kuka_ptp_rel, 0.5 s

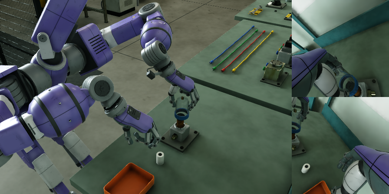R joints 135 45 -86 113 -102 74 -131, 524 -81 192, 0 0 -100, 92 39 0, 46, tips 15 16 124, 24 77 125, 6 77 125, -10 40 67. L joints -28 133 68 116 72 -81 89, 537 180 165, 0 1 -100, -94 -34 0, 42, tips 15 -18 124, 24 -75 125, 6 -75 125, -10 -43 56. Torso joints 372. Base. Camera 865 -574 780, -44 69 -58, 85 53 -3

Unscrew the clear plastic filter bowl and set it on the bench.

R: PTP_REL {A1 -0.18, A2 0.10, A3 -0.09, A4 0.10, A5 -0.13, A6 -0.14, A7 0.04}
L: PTP_REL {A1 -5.41, A2 2.06, A3 0.77, A4 -21.62, A5 5.77, A6 16.47, A7 -32.17}
L: GRIP(27.4)
SET_torso({t1 1.2})
